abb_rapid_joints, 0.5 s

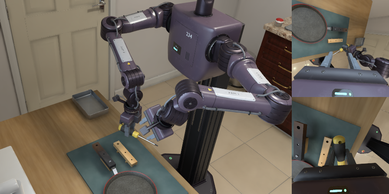R joints 87 3 -109 89 -70 -5 56, 411 52 88, 3 1 -100, -87 -50 -4, 33. L joints 85 76 -76 105 -76 30 -49, 462 260 293, 6 -59 -80, 8 -80 60, 50. Torso joints 828. Base. Camera 925 927 1042, -45 -67 -60, -86 51 7
T_ROB_R: MoveAbsJ [87.2,2.9,-109.0,89.2,-70.0,-4.7,56.4], vmax, fine, tool0;
T_ROB_R: g_MoveTo 32.6;
T_ROB_L: MoveAbsJ [85.0,76.0,-75.8,104.8,-76.1,30.3,-49.4], vmax, fine, tool0;
T_ROB_L: g_MoveTo 49.7;
Set_torso [828.5];
Set_base [0.0,0.0,0.0];

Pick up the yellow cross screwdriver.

T_ROB_R: MoveAbsJ [94.4,1.9,-112.6,91.3,-64.1,-0.8,21.9], vmax, fine, tool0;
T_ROB_R: g_MoveTo 0.2;
T_ROB_L: MoveAbsJ [84.6,76.0,-76.0,104.9,-75.6,30.1,-49.6], vmax, fine, tool0;
Set_torso [832.0];
Set_base [-0.1,0.0,0.0];
